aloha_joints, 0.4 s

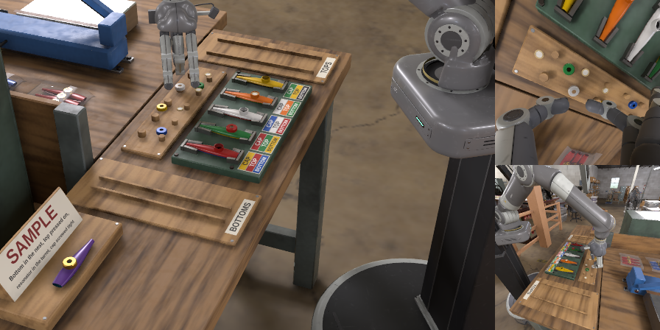R joints 45 51 7 74 -17 72 -146, 572 -391 52, 2 17 -99, 10 98 17, 26, tips 0 -26 158, 30 124 157, 0 24 161, -30 123 159. Torso joints 794. Base. Camera 790 1213 976, -19 -78 -60, -97 23 1
[0.783, 0.883, 0.118, 1.295, -0.293, 1.252, -2.548, 0.17, 0.000, -0.026, 0.158, 0.030, 0.124, 0.157, 0.000, 0.024, 0.161, -0.030, 0.123, 0.159, 0.794, 0.000, 0.000, 0.000]

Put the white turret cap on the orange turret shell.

[0.783, 0.896, 0.118, 1.296, -0.288, 1.234, -2.542, 0.17, 0.000, -0.025, 0.158, 0.030, 0.125, 0.157, 0.000, 0.024, 0.160, -0.030, 0.124, 0.157, 0.794, 0.000, 0.000, 0.000]
